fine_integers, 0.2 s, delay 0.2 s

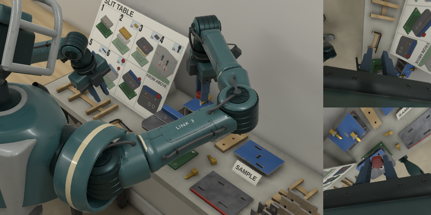R 535 -204 218, 1 0 -100, -68 -74 -1, 28. L 451 90 153, 31 -10 -94, 89 -31 33, 22. Base. Camera -498 -694 1070, 67 40 -62, 52 -86 0
53454,-20391,21829,-29218,11396,-107,2782,45139,9027,15276,23277,16574,2834,2240,0,0,0

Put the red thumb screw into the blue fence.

52443,-19086,18963,-31395,-1920,-78,0,45147,9025,15258,23279,16574,2831,2240,-9,8,-1
